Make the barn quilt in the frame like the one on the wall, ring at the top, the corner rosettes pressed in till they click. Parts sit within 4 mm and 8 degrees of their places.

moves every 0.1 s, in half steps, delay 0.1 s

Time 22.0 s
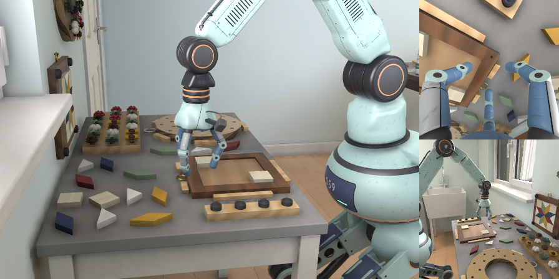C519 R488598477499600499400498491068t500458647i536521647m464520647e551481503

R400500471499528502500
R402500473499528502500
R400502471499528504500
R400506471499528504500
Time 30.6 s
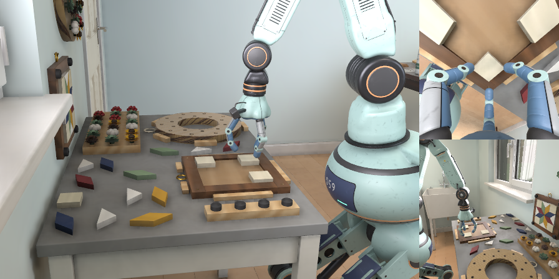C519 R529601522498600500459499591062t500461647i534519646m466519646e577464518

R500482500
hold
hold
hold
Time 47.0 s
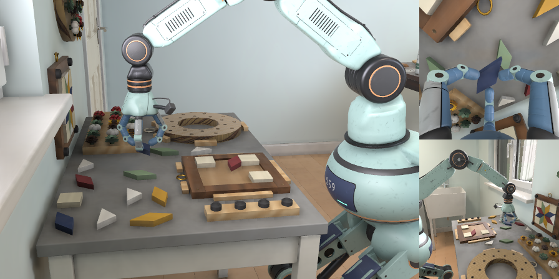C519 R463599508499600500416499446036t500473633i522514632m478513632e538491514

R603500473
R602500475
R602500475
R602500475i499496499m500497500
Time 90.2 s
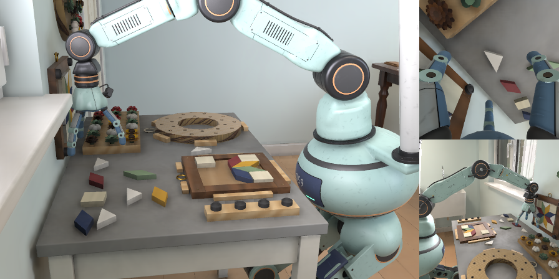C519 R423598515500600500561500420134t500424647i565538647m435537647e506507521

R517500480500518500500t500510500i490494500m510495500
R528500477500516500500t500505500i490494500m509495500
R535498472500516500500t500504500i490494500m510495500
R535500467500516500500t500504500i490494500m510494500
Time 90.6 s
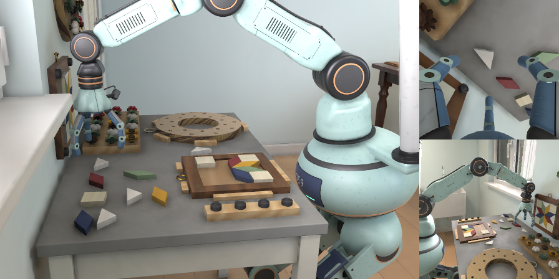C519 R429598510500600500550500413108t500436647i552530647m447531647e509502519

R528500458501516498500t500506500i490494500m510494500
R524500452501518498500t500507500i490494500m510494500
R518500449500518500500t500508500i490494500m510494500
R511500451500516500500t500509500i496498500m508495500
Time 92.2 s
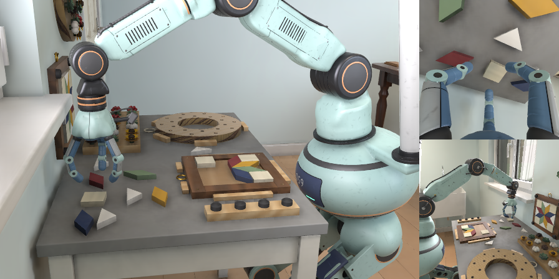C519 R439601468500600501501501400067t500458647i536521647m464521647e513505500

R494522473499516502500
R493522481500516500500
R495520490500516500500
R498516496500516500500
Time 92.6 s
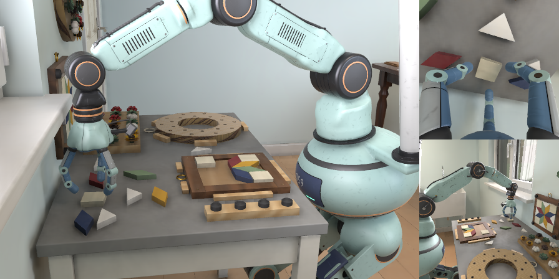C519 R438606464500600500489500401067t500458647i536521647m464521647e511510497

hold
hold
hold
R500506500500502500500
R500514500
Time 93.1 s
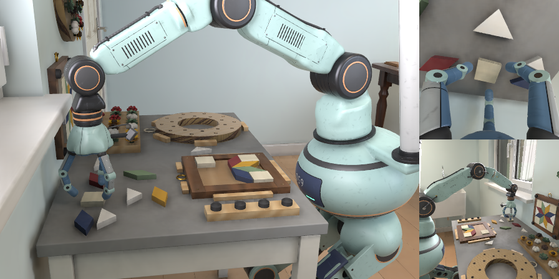C519 R438607463500600500484500401067t500458647i536521647m464521647e511510497

R500518500
R500516500
R500516500
R500516500
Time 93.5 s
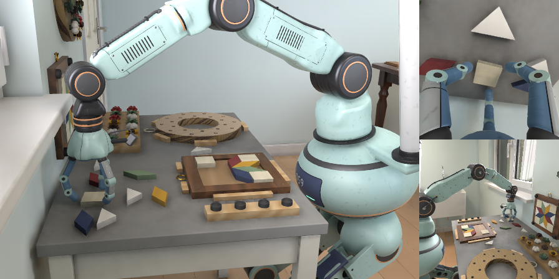C519 R438611463500600500484500401067t500458647i536521647m464521647e510512496

R500510500
hold
Rt500505500i496497500m505497500
Rm509495500
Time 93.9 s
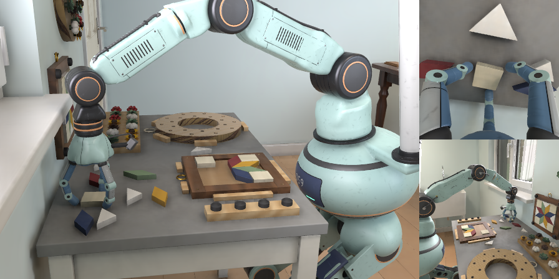C519 R438612463500600500484500401067t500458647i536521647m464521647e509513496

Rt500505500i496497500m504498500
Rt500506500i495497500m504498500
Ri498499500m501500500
Rt500503499i496498499m505497499
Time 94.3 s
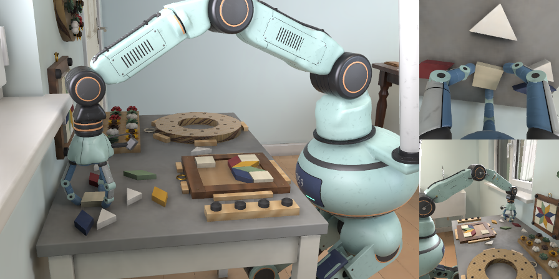C519 R438612463500600500484500401056t500465647i532519647m469518647e509513496

Rt500504498i494496498m507496498
hold
hold
hold
R500492500
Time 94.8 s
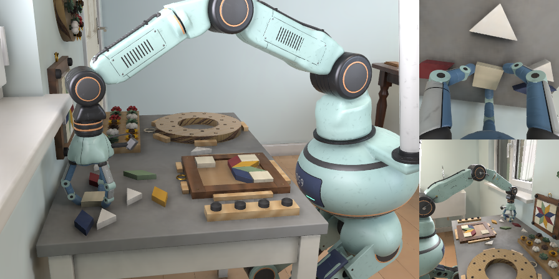C519 R438612463500600500484500401055t500464646i532518647m470517646e509513496

R500480500
R509462502
R522450506500498500500
R548448515
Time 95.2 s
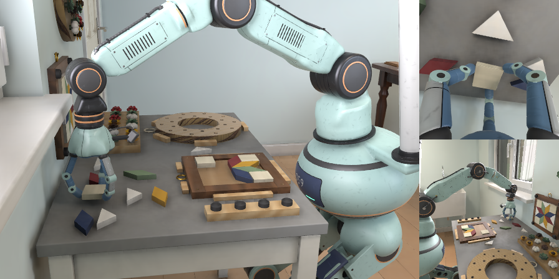C519 R440605464500600500484500401055t500464646i532518647m470517646e512507497

R572454524498498499500
R590466528498498499500
R597480532500498500500
R599492533501498498500
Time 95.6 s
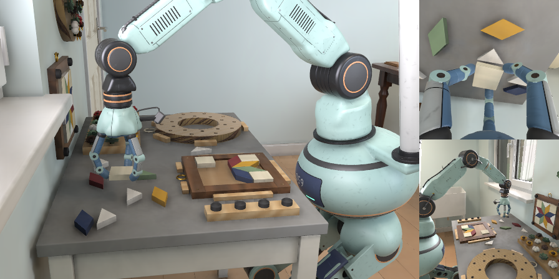C519 R458598470499600499486499401055t500464646i532518647m470517646e525489503

R600498532501496498500
R600500532
R600500532
R599502533500498497500
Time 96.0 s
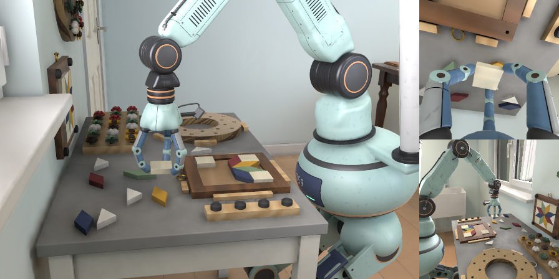C519 R477598476499600500487500401055t500464646i532518647m470517646e534479507

R597506532
R591512529501498498500
R580518524501498498500
R556526518501498498500
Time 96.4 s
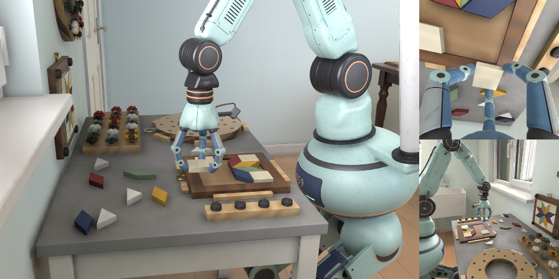C519 R500600483499600500489500401055t500464646i532518647m470517646e547470512

R530528511501498498500
R513518503
R504506501
hold
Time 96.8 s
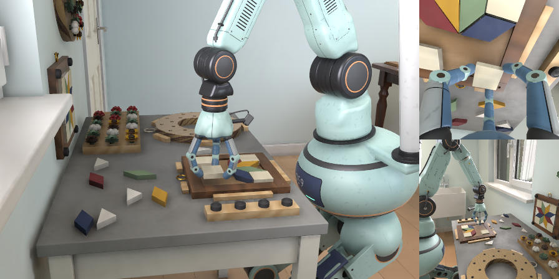C519 R504604485500600500490500401055t500464646i532518647m470517646e547470512

hold
R499506502
R500510503
R503512503499498502500
R503510503
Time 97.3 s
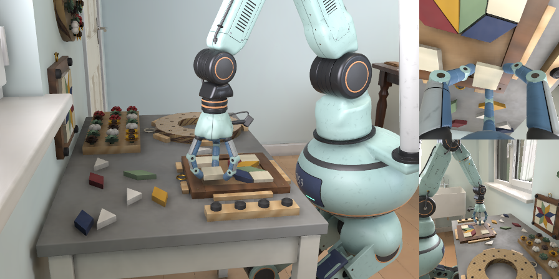C519 R504606485500600500490500400055t500464646i532518647m470517646e546471511

R502512501
R500512500
R497508497
R497504497
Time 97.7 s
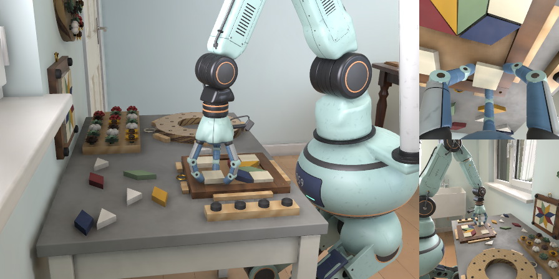C519 R505608485499600500491500400055t500464646i532518647m470517646e544472510

R500502497
Rt500503500i495498499m504498499
Rt500501500i498500500m501499500
Rt500499500i501501500m499501500
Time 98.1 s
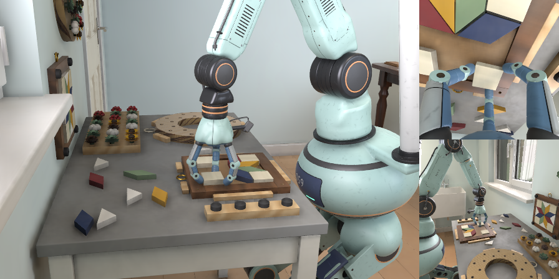C519 R504608485499600500491500400055t500464647i532518646m470517646e544472510

Rt500497499i503502500m497502500
Rt500498500
hold
hold
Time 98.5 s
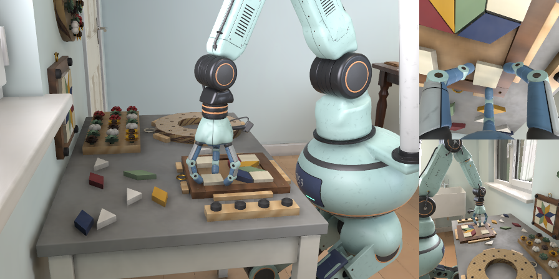C519 R504608485499600500491499400060t500461647i534519646m468518646e544472510

Ri502501500
Ri502501501
hold
Ri502501501
R498500499
R500492500
R500482500i502501500
R500470500i499500500m498501500
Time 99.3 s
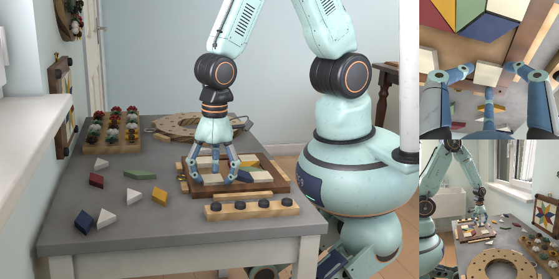C519 R504606485499600500491500400062t500461647i536520647m468518646e545471511

R500462500
R500462500
R500470500501500498500
R500482500t500499500
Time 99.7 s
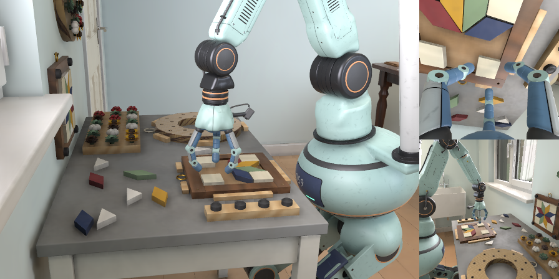C519 R504599485500600500491500400063t500461647i535520647m466519646e551468514

hold
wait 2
Rt500498501i502501500m498501501
Rt500488503i510506502m489507503
Rt500477503i524514502m477514503
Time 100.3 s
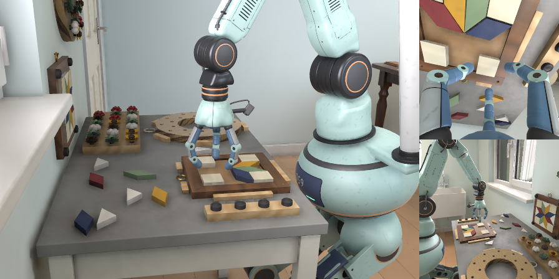C519 R504598485500600500491500400065t500459647i535520647m465520647e551468514

Rt500465500i531518500m472517501
Rt500471498i528516498m473516498
Ri517510497m482510497
Rt500490498
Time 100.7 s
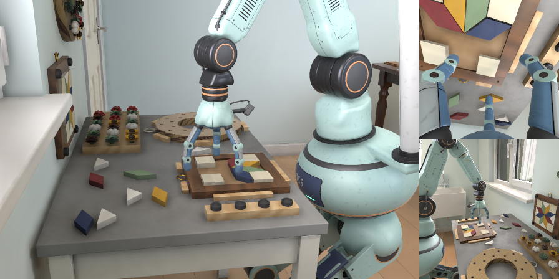C519 R504598485500600500491500400136t500424648i567538648m435538649e551468514

Rt500494498
Rt500496499
Rt500500499
R497500500500504500500t500514500i490494500m510494500
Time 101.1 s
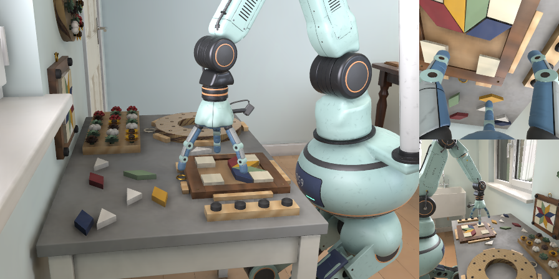C519 R505598485500600500491500400142t500417646i571541647m429541647e551468514

R494500498500512500500t500513501
R491500495500516500500t500512500i491495499m509495499
R490500494500516500500t500507500i492495499m508496499
R487500494500516500500t500506499i491495499m509495499
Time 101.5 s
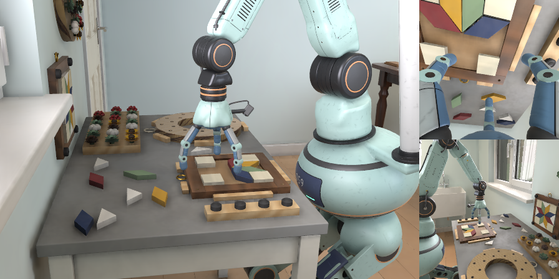C519 R503598484500600500482500402123t500431647i560535647m440535647e550469513

R485500492500516500500t500504500i490494500m510494500
R484500491500518500500t500505500i489494500m510494500
R479500490500518500500t500507500i489494500m510494500
R478500489500516500500t500508500i489494500m510494500
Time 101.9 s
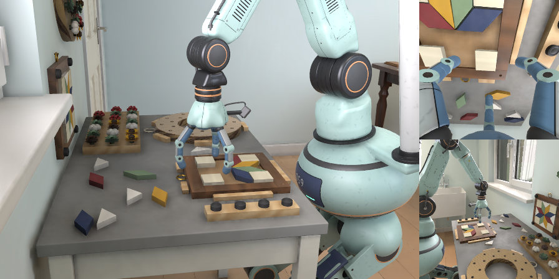C519 R500598482500600500469500405101t500437647i549528646m451528647e548470512

R476500487499516502500t500508500i489494498m510494499
R475500489499516502500t500508500i489494494m510494495
R472500486500516500500t500508500i490494490m510494491
R471500485500516500500t500509500i490494488m511494487
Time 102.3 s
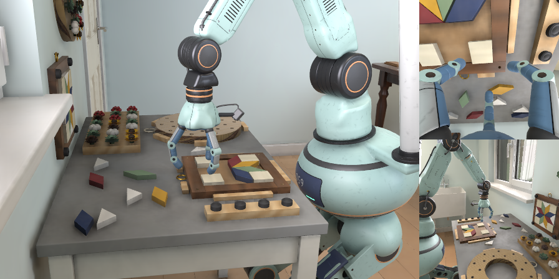C519 R494598480500600500458500409075t500447647i535520643m463521644e544472510

R471500485500518500500t500511496i496498494m504498494
R478506489500518500500t500512492i497498495m504498494
R487518494500516500500t500512489
R490520494500516500500t500510491i499500499m501499499
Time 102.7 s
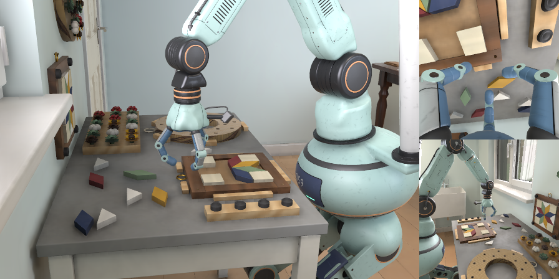C519 R489599477500600500446500416054t500461642i528516634m471517634e540475508

R484514491499516502500t500506499i496498498m505497497
R478510489499516502500t500497503i500501500m500500499
R474506488500518500500t500499500i501500500
R472504486500518500500t500501496i501500500m499500500
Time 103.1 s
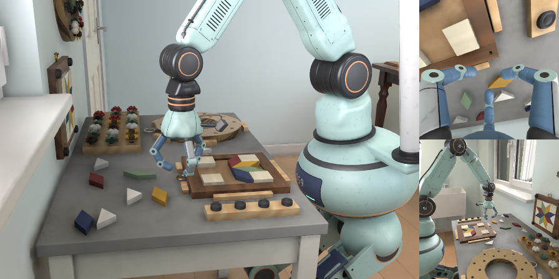C519 R485602475500600499436500423047t500466639i526515632m474515632e537478506

R473504485502516501500t500503497i497498499m503498499
R473506485502516501500t500502496i501500500m500500501
R472508486500516500500t500500499
R475510489500516500500t500500499i502501501
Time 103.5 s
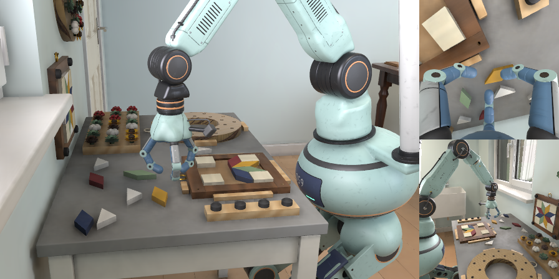C519 R479603472500600500427500432045t500468634i526515632m474515632e533481504

R478510489500516500500t500500499
R482512490499518502500
R485516492499518502500
R488516495500516500500
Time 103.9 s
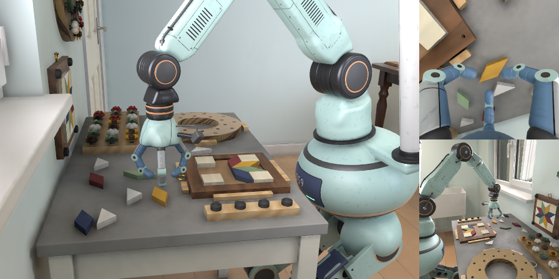C519 R474606469500600500418500442047t500468633i528516633m473515633e529485502

R491516495500516500500
R494514498500516500500
R497514497500516500500
R498512499500518500500
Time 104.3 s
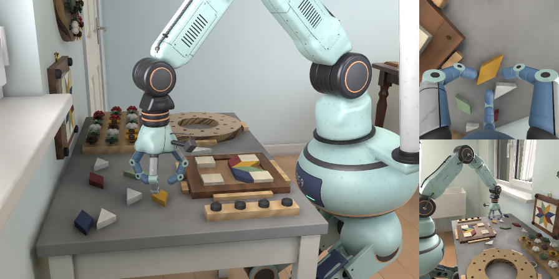C519 R473609469500600500412500453047t500468633i528516633m473515633e527487501

R498508499500518500500
R500506500500512500500
hold
hold
